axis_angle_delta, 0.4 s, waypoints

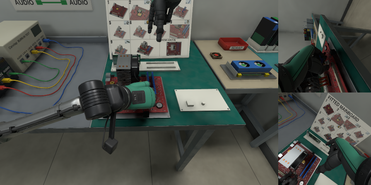R 642 -61 213, -20 14 -97, 97 17 -18, 67, tips 15 -8 124, 15 103 125, 6 44 74, -10 41 66, -21 39 60. L 498 -17 42, 67 4 -74, -8 100 -2, 9, tips 15 -30 125, 15 -64 125, 7 -44 75, -10 -40 66, -21 -39 60. Base. Camera 191 -2 401, 69 -2 -72, -2 -100 1

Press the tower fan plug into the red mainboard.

right position: 0.0 0.0 0.0; gripper: 6.7; thumb: 0.0 -0.1 0.0; index: 0.0 0.0 0.0; middle: 0.0 0.0 0.0; ring: 0.0 0.0 -0.1; little: -0.1 0.0 -0.1
left position: -0.1 0.5 1.2; rotation: 0.15 0.00 0.99 6.3; gripper: 1.0; thumb: 0.0 0.0 0.0; index: 0.0 0.0 0.0; middle: 0.0 0.0 0.0; ring: 0.0 0.0 0.0; little: 0.0 -0.1 -0.1
base: 0.0 0.0 0.0
